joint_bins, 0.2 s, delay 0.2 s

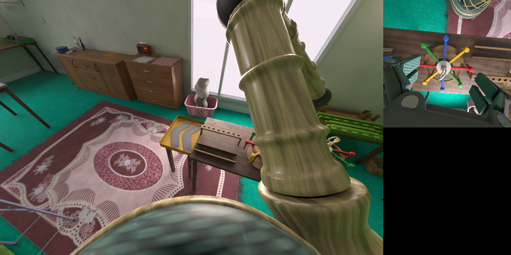R joints 127 -9 -58 121 67 -52 126, 506 -569 353, 1 -1 -100, 65 76 0, 112. Torso joints 777. Base. Head -8 46. Camera 129 -11 871, 69 -10 -72, -14 -99 0

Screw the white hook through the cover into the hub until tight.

129 127 128 129 127 128 126 254 128 128 128 128 128 128
